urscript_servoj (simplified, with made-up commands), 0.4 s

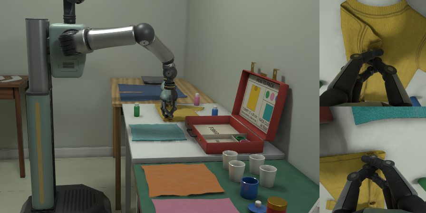R joints 103 23 -125 89 -60 13 -21, 575 -158 812, 0 0 -100, -100 6 0, 0, tips 0 6 140, 23 -16 138, 0 14 151, -23 -16 138. L joints 99 9 -123 69 -62 19 -30, 624 87 813, 1 0 -100, 100 -4 1, 0, tips 0 -8 140, 23 14 138, 0 -21 151, -23 16 138. Torso joints 679. Base. Camera 152 -1983 1312, 19 95 -24, 98 -19 3
right: servoj([1.8028, 0.3975, -2.1876, 1.5450, -1.0429, 0.2195, -0.3698])
right: rq_move(255)
right: set_thumb([0.000, 0.006, 0.140])
right: set_index([0.023, -0.016, 0.138])
right: set_middle([0.000, 0.014, 0.151])
right: set_ring([-0.023, -0.016, 0.138])
left: servoj([1.7330, 0.1553, -2.1542, 1.2103, -1.0856, 0.3332, -0.5170])
left: rq_move(255)
left: set_thumb([0.000, -0.008, 0.140])
left: set_index([0.023, 0.014, 0.138])
left: set_middle([0.000, -0.021, 0.151])
left: set_ring([-0.023, 0.016, 0.138])
set_torso([0.679])
set_base([0.000, 0.000, 0.0000])

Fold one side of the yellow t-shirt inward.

right: rq_move(192)
right: set_thumb([0.000, -0.026, 0.145])
right: set_index([0.023, 0.023, 0.146])
right: set_middle([0.000, 0.027, 0.148])
right: set_ring([-0.023, 0.023, 0.146])
left: rq_move(196)
left: set_thumb([0.000, 0.026, 0.145])
left: set_index([0.023, -0.025, 0.147])
left: set_middle([0.000, -0.026, 0.146])
left: set_ring([-0.023, -0.025, 0.147])
